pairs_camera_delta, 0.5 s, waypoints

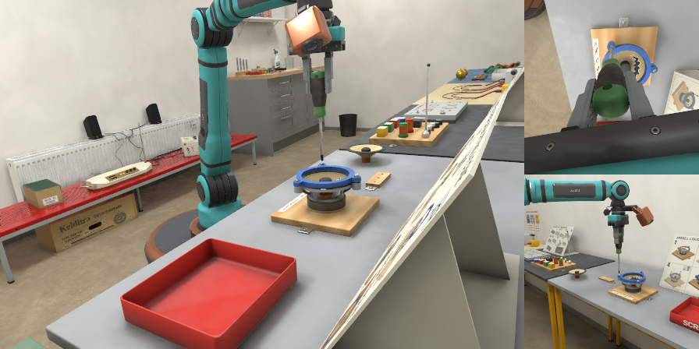R 123 -189 840, 9 95 30, 92 3 -38, 31. Camera 346, -8 -95 -30

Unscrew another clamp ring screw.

position x=+0 y=+3 z=+2 rotation rx=+6.0 ry=+66.5 rz=+21.1 grip=-10
